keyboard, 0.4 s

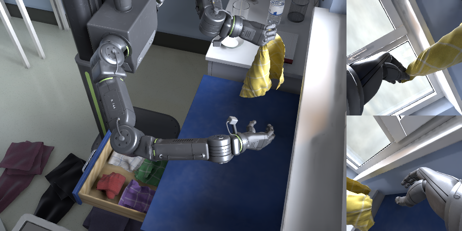R 259 875 679, 33 32 89, 92 10 -38, 34, tips 12 16 104, 17 63 105, 4 63 105, -11 63 102, -23 65 91. L 288 673 880, 79 31 53, -56 0 83, 0, tips 12 -36 105, 17 -44 106, 2 -40 107, -10 -38 102, -23 -40 91. Base. Camera 1217, -2 77 64, 100 3 0

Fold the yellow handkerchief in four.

R> d47 r32 w68 k6 q4 l2
